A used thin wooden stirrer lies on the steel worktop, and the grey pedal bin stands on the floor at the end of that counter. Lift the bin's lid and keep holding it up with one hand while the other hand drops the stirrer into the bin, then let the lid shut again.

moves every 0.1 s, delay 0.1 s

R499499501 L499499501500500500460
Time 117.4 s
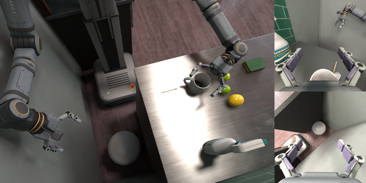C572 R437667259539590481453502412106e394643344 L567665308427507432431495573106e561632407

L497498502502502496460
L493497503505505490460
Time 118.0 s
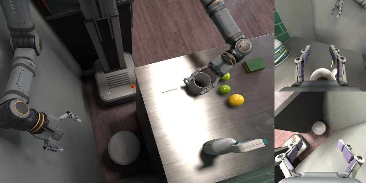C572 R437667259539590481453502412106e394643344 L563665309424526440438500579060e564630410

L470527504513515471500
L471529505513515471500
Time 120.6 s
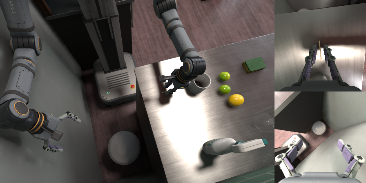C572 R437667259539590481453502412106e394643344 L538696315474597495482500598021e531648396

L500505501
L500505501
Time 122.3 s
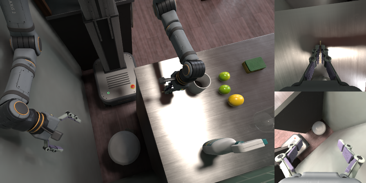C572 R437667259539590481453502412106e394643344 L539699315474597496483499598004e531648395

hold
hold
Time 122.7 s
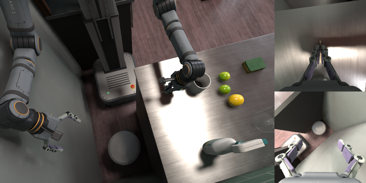C572 R437667259539590481453502412106e394643344 L539699315474597496483499598003e531648395

R525526508479488497460 L484473499495500509500
R528529511475486496460 L474471498492501515500
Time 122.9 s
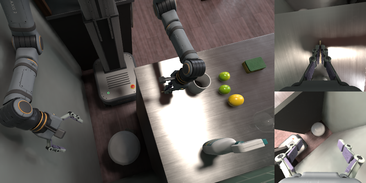C572 R439669259540589479455499411106e395644347 L538697315474596495483500598003e531648396

R528531513472484495460 L467473500490501520500
R526531513472483494460 L465477502489502523500
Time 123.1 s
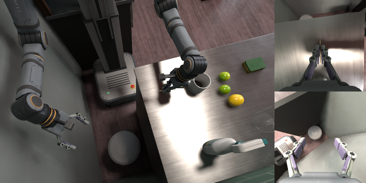C572 R445675261545583468464484408083e397648355 L534691314466594491483503598003e533648398

R523530514472484493460 L465483507490502524500
R520528514473485494472 L466488509490501524500
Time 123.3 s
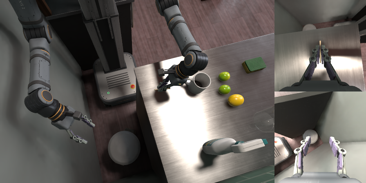C572 R450681263552575459474469409054e398650364 L527687314454588485483508598003e534648401

R518525514475488495500 L467492512489500523500
R516523514477490495500 L469494513489498523500
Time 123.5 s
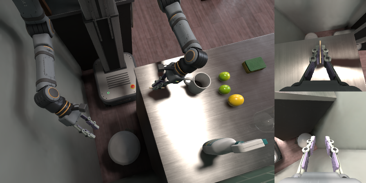C572 R454687265559566453481455413026e398651371 L521685316442579481483511598003e536647406

R516520514479492496500 L471496515489497523500
R515518513481493497500 L473497515489495523500
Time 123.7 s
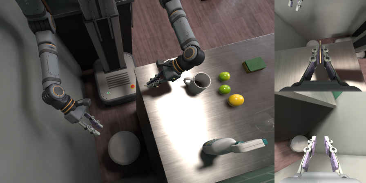C572 R457690267563559449484445418026e399651376 L517684317434571477481514597003e536647411

R514516512483494499500 L474498517488494522500
R514515512484495500500 L474498517488492521500
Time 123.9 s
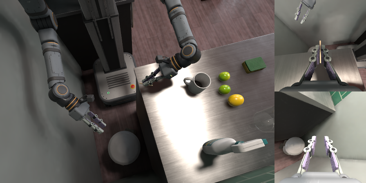C572 R460694270568549445488433427026e401651379 L510683320423556469475519595003e536646417

R513514513484495500500 L473498519488491520500
R513512513485495500500 L471498521489491520500
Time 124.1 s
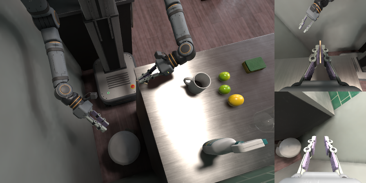C572 R463697272570543442490426433026e403651381 L506683323418543462468522592003e534646424

R513511512486496500500 L468499524489491520500
R513511512486496501500 L466499526489490520500
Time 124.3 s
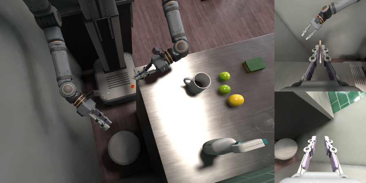C572 R466700274571537440491420440026e404651382 L501682327416529454460524588003e531645430

R513511513486496501500 L466499527489489519500
R513510513486496501500 L467500528489488518500
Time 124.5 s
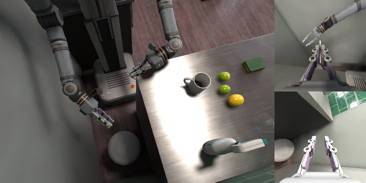C572 R468701276572533439492417445026e406651383 L496682330416519449454524585003e524644435

R514510513486496501500 L468503527490487518500
R514511513486496501500 L470508526491487518500
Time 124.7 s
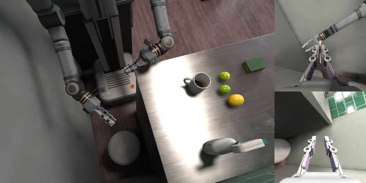C572 R471704279574527438494411455026e408651383 L489682336420502440442524578003e516643440

R514512513485496501500 L474512521492487519500
R514512514485497501500 L478515516492487518500
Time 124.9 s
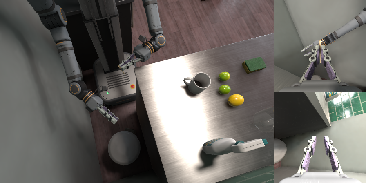C572 R473706281575522438496407463026e410651382 L483684341426489434433521571003e508642442

R515512515484497501500 L482516509491488517500
R516512516483498501500 L486515503491490516500
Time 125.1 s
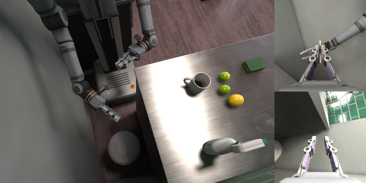C572 R475708283576517438497405469026e412651381 L480686344432480429427517566003e501642440

R516511517484498502500 L490512498492492514500
R514509515485499502500 L493508495493494511500
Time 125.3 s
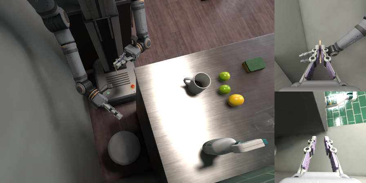C572 R479711286578510438498402482026e414651379 L476689345443466425419511557003e498644435

R511506513488500502500 L495505495494495508500
R508504510491500501500 L497502497495496506500
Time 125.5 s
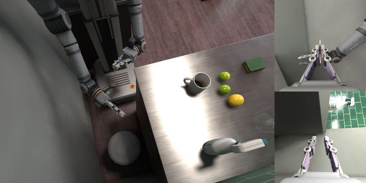C572 R482713289578505437499400491026e416651376 L475691344449458425416507553003e497646429

R505501506494500501500 L498501499
hold
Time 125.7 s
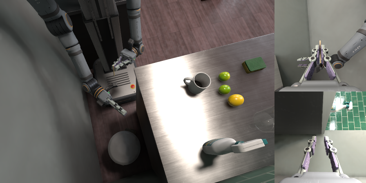C572 R483714291577501437499400498026e418651374 L474692343453453425414505550003e496648425

hold
hold
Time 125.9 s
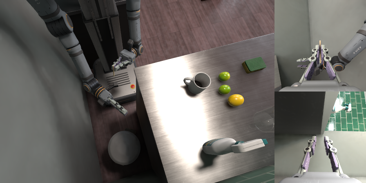C572 R484714291577500437500400500026e418651373 L474692343454452425413505550003e496648424

hold
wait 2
R499499502 L500500501
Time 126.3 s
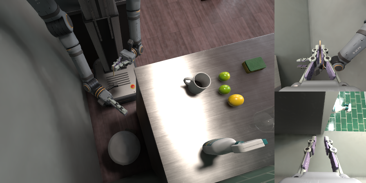C572 R484714291578500437500400500026e418651373 L474692343454452425413505550003e496648424

R499498502
hold
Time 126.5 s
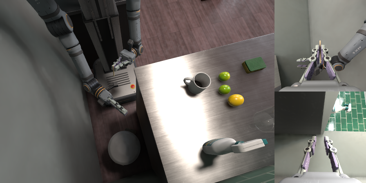C572 R484714291578500437500400500026e418651373 L474692343454452425413505550003e496648424

hold
hold
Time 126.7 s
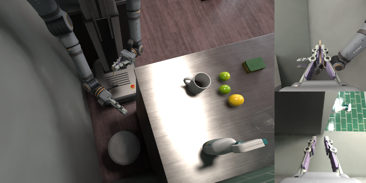C572 R484714292578500437500400500026e418651374 L474692343454452425413505550003e496648424

L499500501
R500501501 L499501501
R500504501e500505500 L499504501e500505500
R500508501e500509500 L500507501e500509501
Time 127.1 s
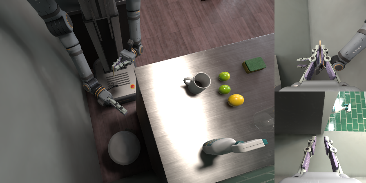C572 R484714292578500437500400500026e418651374 L474692343454452425413505550003e496648423

R500512500e500514502 L500512501e499513501
R500515501e500517501 L500515501e500516501
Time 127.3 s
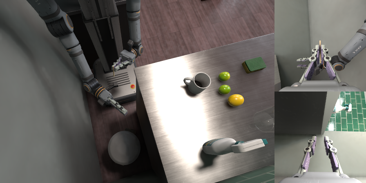C572 R484715292578500437500400500026e418652374 L474694343454452425413505550003e496649423

R500519501e500520501 L500519501e500520500
R500522501e500523500 L500522500e500523499
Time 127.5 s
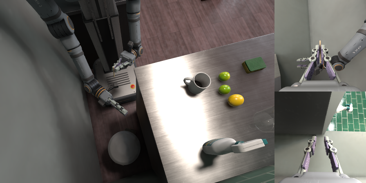C572 R484718292578500437500400500026e418655374 L474697343454452425413505550003e496652424

R500526501e501524497 L500526501e501525497
R499529500e501524492 L499529501e502527494
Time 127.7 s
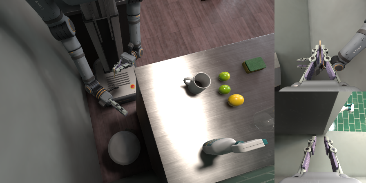C572 R484722292578500437500400500026e418659373 L474701343454452425413505550003e497656423

R499528500e501524493 L499528501e502526495
R499527501e501524496 L499527501e501525497
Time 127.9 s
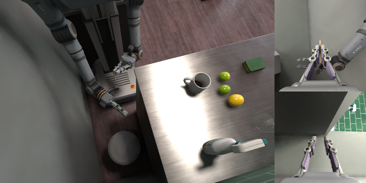C572 R484728292578500437500400500026e418663372 L474706343454452425413505550003e497661422

R500524501e500524500 L500524501e500525500
R500523501e500525501 L500523501e500525501
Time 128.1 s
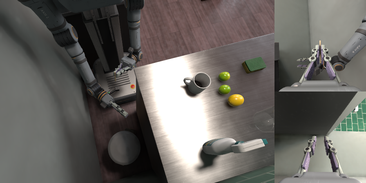C572 R484733292578500437500400500026e418668371 L474711343454452425413505550003e497666422

R500522501e500525502 L500523501e500524501
R500523501e500524500 L500524501e500525500
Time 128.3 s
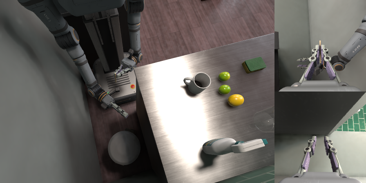C572 R484737292578500437500400500026e418672371 L474716343454452425413505550003e497670422

R500523501e500524501 L500523501e500524501
R500524500e500524500 L500524501e500524500
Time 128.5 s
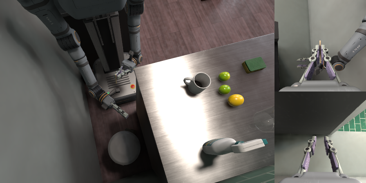C572 R484742292578500437500400500026e418677371 L474720343454452425413505550003e497675422

R500524500e501525499 L499525501e500525499
R500524501e500525500 L499525501e500525500
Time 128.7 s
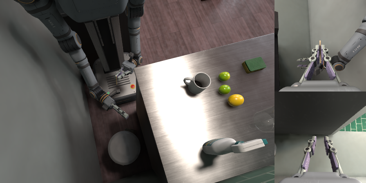C572 R484746292578500437500400500026e418681371 L474725343454452425413505550003e497679422

R500523501e500525502 L500523500e499524501
R500524501e500525500 L500524500e500525500
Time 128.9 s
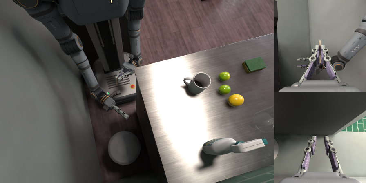C572 R484751292578500437500400500026e418686371 L474729343454452425413505550003e497684421

R500524501e500525500 L500524501e500525501
R500525501e500525499 L500525501e500525499
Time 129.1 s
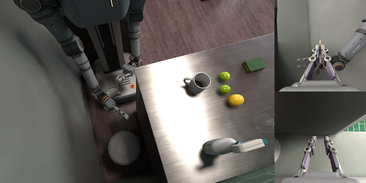C572 R484754292578500437500400500026e418690371 L474733343454452425413505550003e497688422

R499524500e500525500 L500524501e500525500
R499524500e500525500 L499524501e500525500
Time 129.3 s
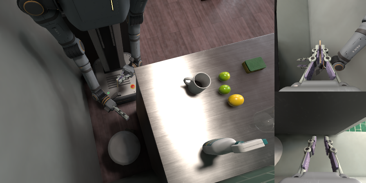C572 R484760292578500437500400500026e418695371 L474739343454452425413505550003e497693421

R499523500e500525502 L499523501e499524502
R500524501e500525500 L499524501e500525500
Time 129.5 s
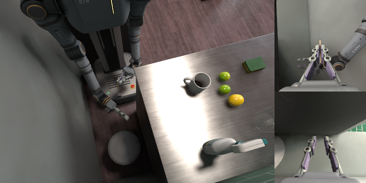C572 R484765291578500437500400500026e418699371 L474743343454452425413505550003e497698421

R500524501e500525500 L500524501e500525500
R500523501e500525501 L500524501e500525501
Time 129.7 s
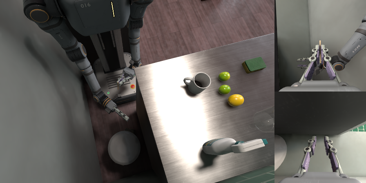C572 R484769291578500437500400500026e418704371 L474748343454452425413505550003e497702422

R500524501e500525500 L500524500e500525500
R500523501e500525501 L500524501e500524501
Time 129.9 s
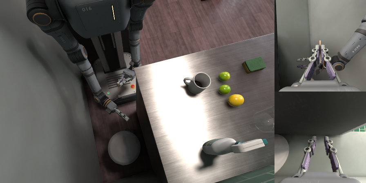C572 R484774291578500437500400500026e418709371 L474752343454452425413505550003e497707422

R500524501e501524499 L500524501e500525499
R500523500e500524501 L500523501e500524501
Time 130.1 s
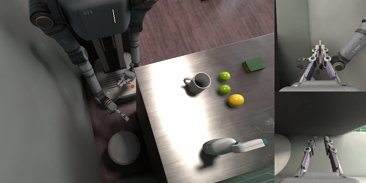C572 R484778292578500437500400500026e418713371 L474757343454452425413505550003e497711421

R500524501e500525500 L500523501e500524500
R500523501e500525500 L500524500e500524500
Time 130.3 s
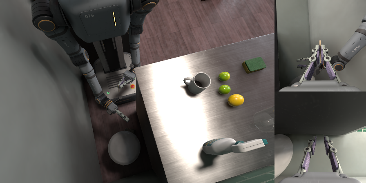C572 R484783292578500437500400500026e418717371 L474761343454452425413505550003e497716421

R500524501e500524500 L499524501e500524499
R500523500e500524501 L500523501e500524500
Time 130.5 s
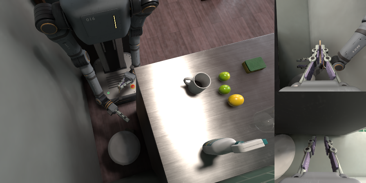C572 R484786292578500437500400500026e418722371 L474764343454452425413505550003e497720422

R500522500e500525502 L500522501e499524502
R499522500e500525502 L500523500e499524501
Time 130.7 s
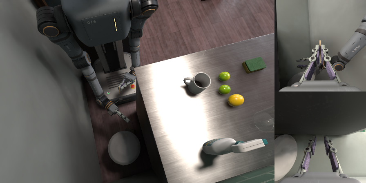C572 R484792292578500437500400500026e418726371 L474770343454452425413505550003e497725421

R499523501e500525502 L499524501e499524501
R500524501e500525500 L499524501e500525500
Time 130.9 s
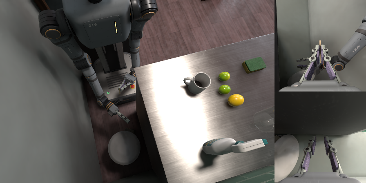C572 R484795291578500437500400500026e418731371 L474773343454452425413505550003e497729422

R500525501e501525499 L500524501e500525500
R500524501e500525500 L500524500e500525500
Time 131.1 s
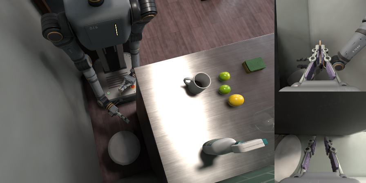C572 R484800292578500437500400500026e418735372 L474779343454452425413505550003e497734422

R500523501e500525502 L500523500e500525501
R500521500e499525505 L500521500e498524504
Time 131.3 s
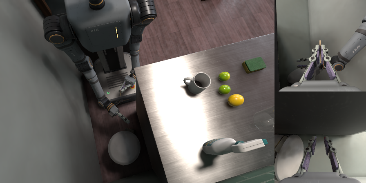C572 R484805292578500437500400500026e418740371 L474783343454452425413505550003e497738422

R500518501e499525509 L500518501e497522507
R500514501e499520507 L500514501e498518506
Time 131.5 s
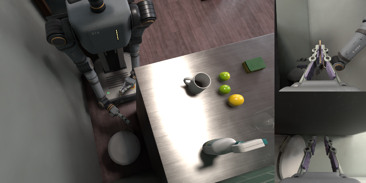C572 R484809292578500437500400500026e418745372 L474788343454452425413505550003e497743422

R499510501e499513504 L499510501e499512503
R499505500e500507500 L500506501e500507500
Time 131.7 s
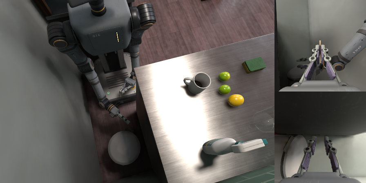C572 R484812292578500437500400500026e418749374 L474791343454452425413505550003e496746424

hold
L500501501
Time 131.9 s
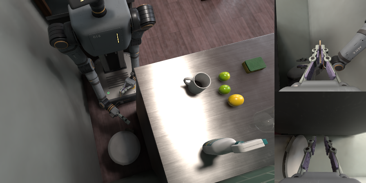C572 R484813292578500437500400500026e418750374 L474792343454452425413505550003e496748424

R500500501
hold
hold
